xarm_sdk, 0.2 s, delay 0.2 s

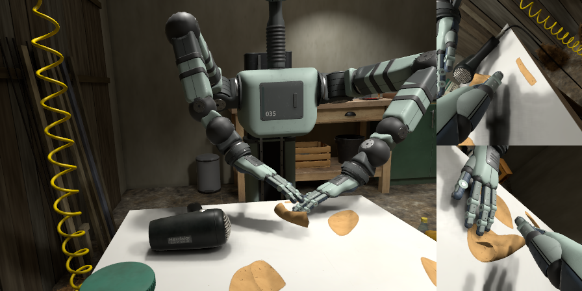R 487 -124 797, 14 5 -99, 61 78 13, 26, tips 47 87 63, 23 121 81, 4 130 85, -15 122 82. L 446 28 734, 6 -19 -98, -23 95 -19, 25, tips 46 -87 63, 22 -119 83, 4 -130 84, -15 -120 83. Camera 1147 -240 1064, -98 2 -19, 3 100 -5
right.set_servo_cartesian([487.1, -123.8, 796.6, 172.7, 4.4, 141.5])
right.set_gripper_position(270)
right.move_thumb(46.7, 87.1, 62.9)
right.move_index(22.6, 120.9, 81.3)
right.move_middle(3.7, 129.7, 85.1)
right.move_ring(-14.8, 121.7, 81.6)
left.set_servo_cartesian([446.0, 27.7, 733.9, -168.8, 0.8, -166.1])
left.set_gripper_position(261)
left.move_thumb(46.3, -87.2, 62.7)
left.move_index(22.2, -119.2, 83.3)
left.move_middle(3.7, -129.9, 84.2)
left.move_ring(-14.7, -120.0, 82.7)

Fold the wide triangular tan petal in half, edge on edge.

right.set_servo_cartesian([483.6, -98.0, 785.7, 165.0, -2.9, 127.5])
right.move_thumb(46.8, 87.0, 62.9)
right.move_index(22.5, 121.6, 79.7)
right.move_middle(3.7, 130.5, 84.3)
right.move_ring(-15.1, 121.5, 81.7)
left.set_servo_cartesian([444.8, 31.0, 727.1, -170.8, 0.3, -166.0])
left.set_gripper_position(108)
left.move_thumb(46.6, -87.1, 62.9)
left.move_index(22.3, -120.8, 79.7)
left.move_middle(2.7, -117.0, 96.6)
left.move_ring(-14.2, -119.5, 84.2)
